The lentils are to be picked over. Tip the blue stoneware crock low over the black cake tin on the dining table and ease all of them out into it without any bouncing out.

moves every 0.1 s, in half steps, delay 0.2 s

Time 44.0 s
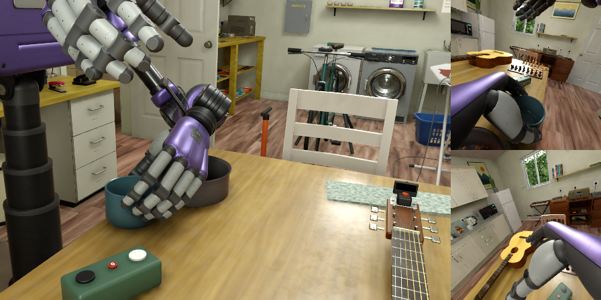C519 R477510410577562489486500401168t526481716i537682718m507683719r478684713l451681680e353461361 L448603472433569472472511595114t528489718i537349720m506349719r478355713l452352691e454593635

L497500500500500503500t502481499i500510499m500507499
Lt501494500i500503500m500502500
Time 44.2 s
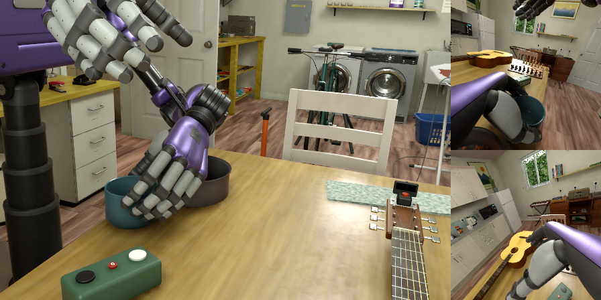C519 R477510410577562489486500401168t526481716i537682718m507683719r478684713l451681680e353461361 L448603472433569472472511595114t528489718i537349720m506349719r478355713l452352691e455593636

L499500502500500500500t500501500i500499500m500499500r500499500l500499500
Lt499502500i500498500m500498500r500497500l500497500
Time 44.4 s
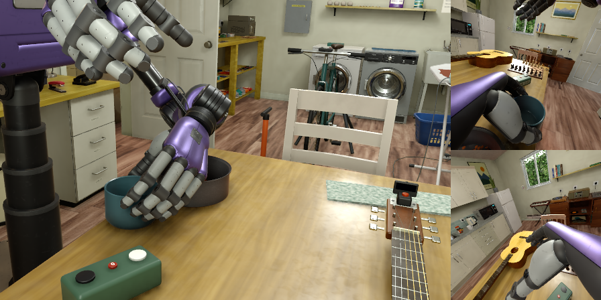C519 R477510410577562489486500401168t526481716i537682718m507683719r478684713l451681680e353461361 L447603472432568472472510595115t529490718i537349719m506349719r478355713l452352691e454593635

Lt500503500i500497500m500497500r500496500l500496500
L497498500t500503500i500496500m500496500r500495500l500496500
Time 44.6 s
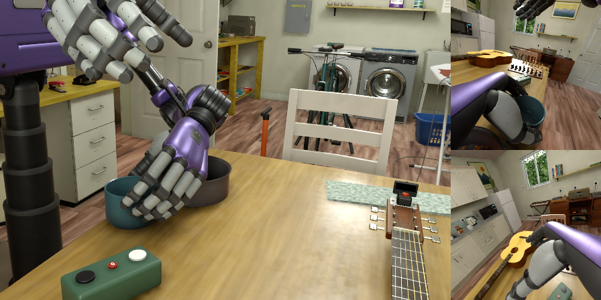C519 R477510410577562489486500401168t526481716i537682718m507683719r478684713l451681680e353461361 L448604472433569472472511595117t528492718i537348720m506348719r478354713l452351691e454593635

Lt499512500i500487500m500486500r500481500l500485496
Lt499510500i500487500m500486500r500481500l500484495
Lt499507500
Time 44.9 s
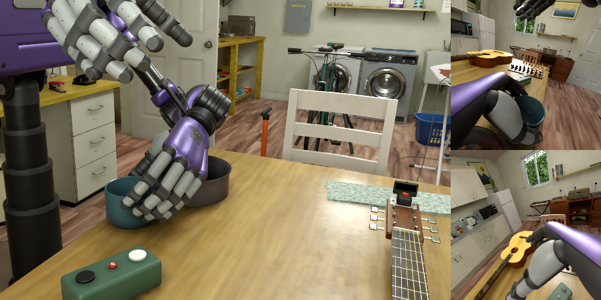C519 R477510410577562489486500401168t526481716i537682718m507683719r478684713l451681680e353461361 L448604472433569472472511595122t528493718i537345720m506346719r478351713l452347691e454593636

Lm501497500
L499498502l500498500
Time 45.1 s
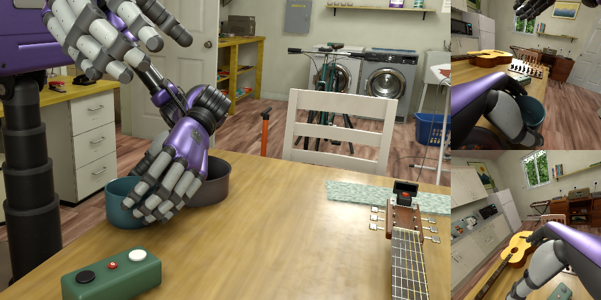C519 R477510410577562489486500401168t526481716i537682718m507683719r478684713l451681680e353461361 L448604472433568472472511595143t527503718i537334720m506334719r478334713l452333687e454593635

L505488504
L513476506501500498500
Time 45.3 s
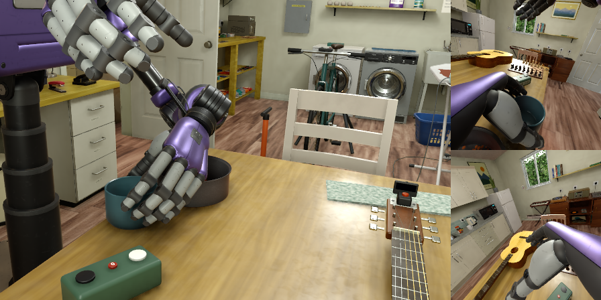C519 R477510410577562489486500401168t526481716i537682718m507683719r478684713l451681680e353461361 L448604472433569472472511595145t527504718i537333720m507332719r478332713l452331686e454593635

L526458509502500494500
L535444511503500490500
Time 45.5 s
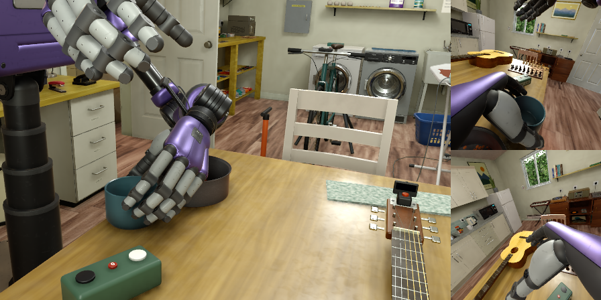C519 R477510410577562489486500401168t526481716i537682718m507683719r478684713l451681680e353461361 L449602472433568472471510595145t527504718i537333720m507332719r478332713l452330686e455593636

L542426512504500483500
L544414513506502477500
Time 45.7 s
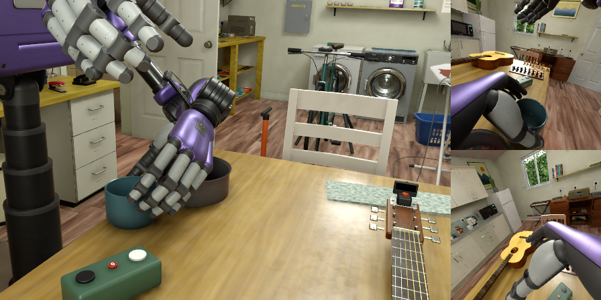C519 R477510410577562489486500401168t526481716i537682718m507683719r478684713l451681680e353461361 L452598473434570473471510595145t527504718i537333720m507332719r478332713l452330686e457591636

L541404513509502474500
L534404513509502471500
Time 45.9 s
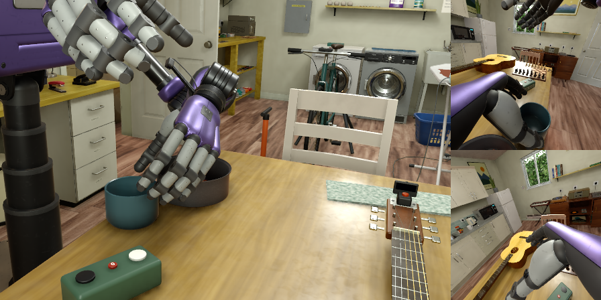C519 R477510410577562489486500401168t526481716i537682718m507683719r478684713l451681680e353461361 L459587475441577474472511595145t527504718i537333720m507332719r478332713l452330686e466582635

L526414509509502471500
L518428507508502475500
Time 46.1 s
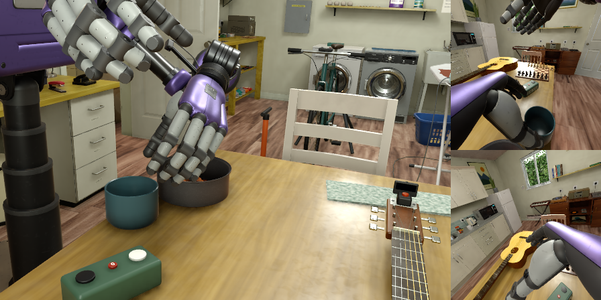C519 R477510410577562489486500401168t526481716i537682718m507683719r478684713l451681680e353461361 L462580476447582476473510596145t527504718i537333720m507332719r478332713l452330686e469578634

L510448503505502481500
L504466501502502488500
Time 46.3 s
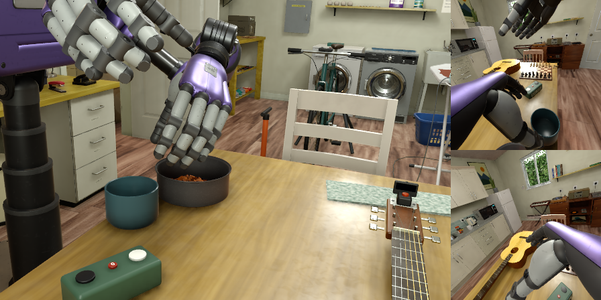C519 R477510410577562489486500401168t526481716i537682718m507683719r478684713l451681680e353461361 L466572478456588479474510596145t527504718i537333720m507332719r478332713l452330686e475570632

L502484501501502496500
hold
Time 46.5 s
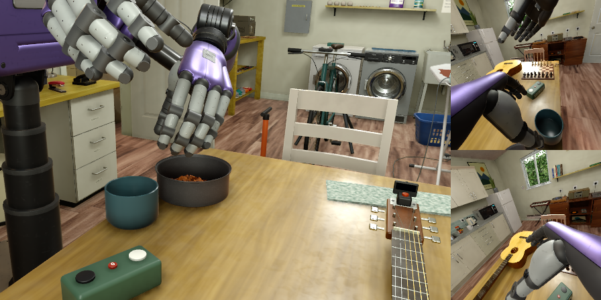C519 R477510410577562489486500401168t526481716i537682718m507683719r478684713l451681680e353461361 L467566478463591481475510596145t527504718i537333720m507332719r478332713l452330686e480562630

hold
hold
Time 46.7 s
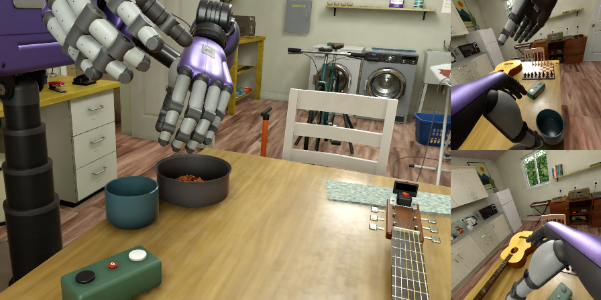C519 R477510410577562489486500401168t526481716i537682718m507683719r478684713l451681680e353461361 L468566478463591481475510596145t527504718i537333720m507332719r478332713l452330686e480562629

hold
hold
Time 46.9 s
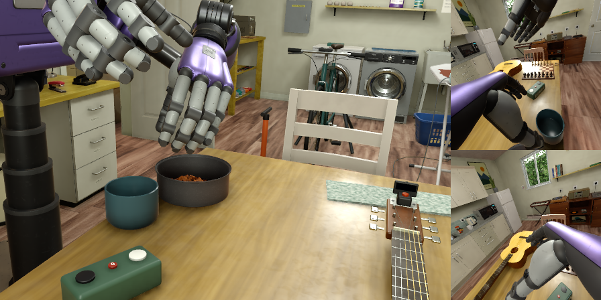C519 R477511410577562489486500401168t526481716i537682718m507683719r478684713l451681680e353461361 L468566478463591481475510596145t527504718i537333720m507332719r478332713l452330686e480562629

hold
hold
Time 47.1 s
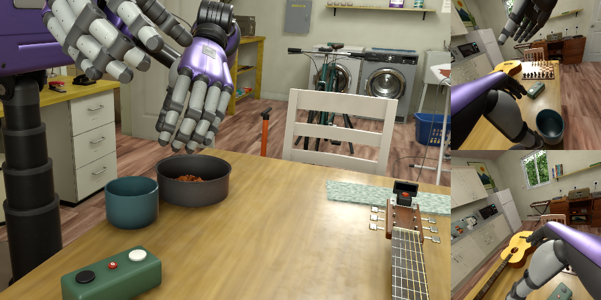C519 R477510410577562489486500401168t526481716i537682718m507683719r478684713l451681680e353461361 L468566478463591481475510596145t527504718i537333720m507332719r478332713l452330686e480562629

hold
hold
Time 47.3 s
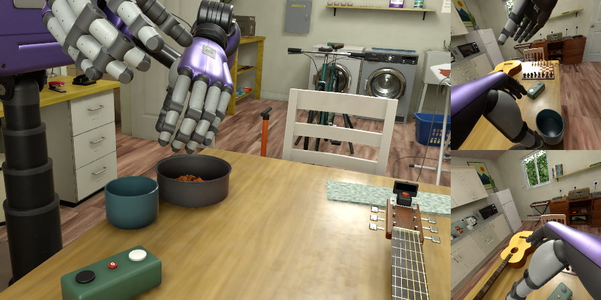C519 R477510410577562489486500401168t526481716i537682718m507683719r478684713l451681680e353461361 L468566478463591481475510596145t527504718i537333720m507332719r478332713l452330686e480562629

hold
hold
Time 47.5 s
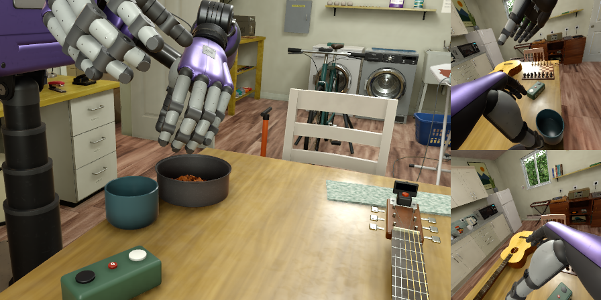C519 R477510410577562489486500401168t526481716i537682718m507683719r478684713l451681680e353461361 L468566478463591481475510596145t527504718i537333720m507332719r478332713l452330686e480562629

hold
hold
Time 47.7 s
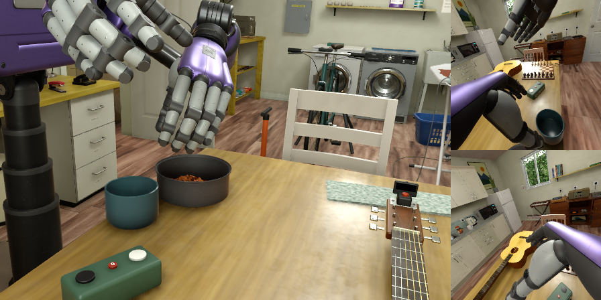C519 R477510410577562489486500401168t526481716i537682718m507683719r478684713l451681680e353461361 L468566478463591481475510596145t527504718i537333720m507332719r478332713l452330686e480562629

done
